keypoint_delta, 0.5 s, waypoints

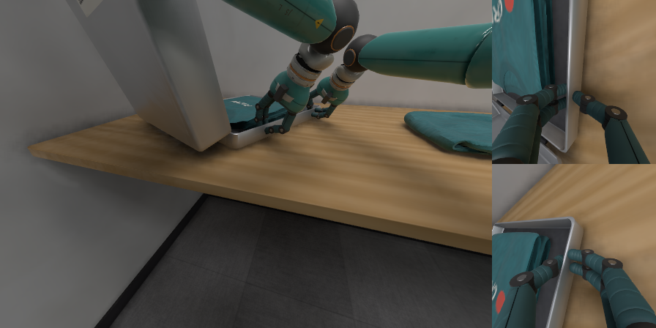R 245 148 625, -5 71 71, 79 47 -41, 3, tips 0 -21 146, 12 -1 142, -12 0 142. L 56 147 444, -33 83 44, 59 55 -59, 1, tips 0 6 144, 12 -13 146, -12 -12 146. Base. Head 0 30. Camera 179, 0 50 87, 100 0 0

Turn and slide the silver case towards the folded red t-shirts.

R507501495501501500494497504t500533482i500488493m500484491 L501501500497496504502500499t500483492i500529482m500526484 B495529470
